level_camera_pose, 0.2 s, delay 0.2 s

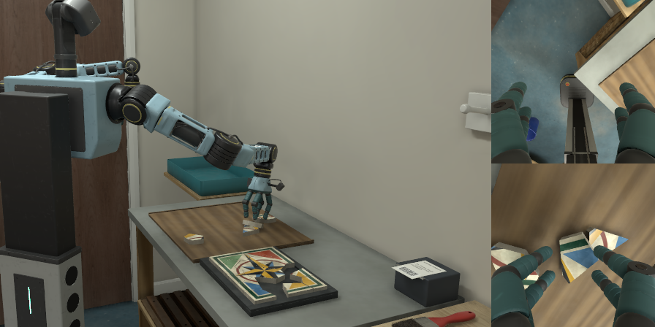R 46 581 1791, -14 97 -20, -54 -24 -81, 50, tips 18 -33 131, 19 33 131, -19 33 131, -19 -33 131. L -432 308 2074, 0 100 0, 94 0 -34, 112, tips 19 66 131, 19 -66 131, -19 -66 131, -19 66 131. Base. Camera 636, 0 22 98, 100 -2 0
R511645698486597480446476419050t500500500i500500500m500500500r500500500 L392577769500600500594500466112t500500500i500500500m500500500r500500500 B500500500

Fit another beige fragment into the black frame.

R510649697481593470447464423051r500499500 L392577768500600500594500466112
